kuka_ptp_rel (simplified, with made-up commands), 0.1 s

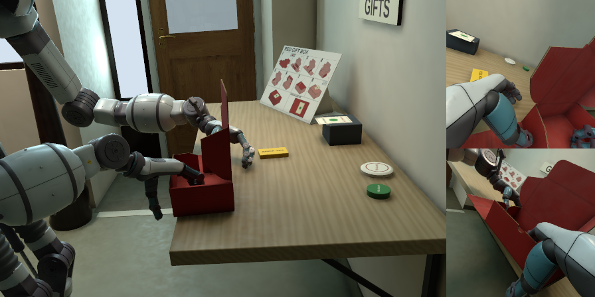R joints 18 40 -43 117 14 -45 24, 524 -74 8, 21 10 -97, 82 53 23, 103, tips 21 -4 153, 30 119 155, 6 120 155. L joints 20 26 -15 88 78 -46 11, 659 125 34, -5 -84 -53, -100 4 2, 82, tips 21 -7 153, 30 -109 155, 6 -110 154. Torso joints 552. Base. Camera 700 -1012 517, -4 93 -36, 100 2 -7

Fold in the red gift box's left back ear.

R: GRIP(104.2)
L: PTP_REL {A1 -1.41, A2 -1.62, A3 0.66, A4 1.18, A5 -4.20, A6 2.65, A7 4.52}
L: GRIP(83.6)
L: SET_index({index_x 0.0, index_y 1.1, index_z 0.0})
L: SET_middle({middle_x -0.1, middle_y 1.9, middle_z 0.1})
